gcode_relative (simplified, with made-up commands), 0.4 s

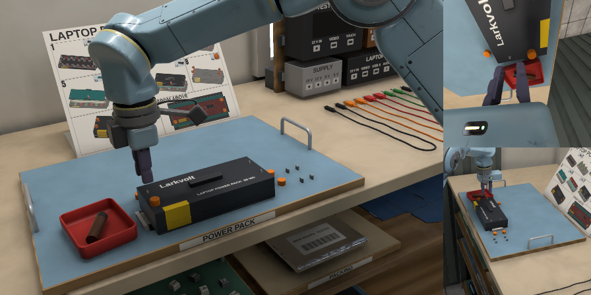R 476 390 99, -1 0 -100, -100 2 1, 22. Base. Camera -128 552 416, 82 -40 -42, -47 -88 -6

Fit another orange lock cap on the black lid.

G91 G1 X51.7 Y0.6 Z-23.6
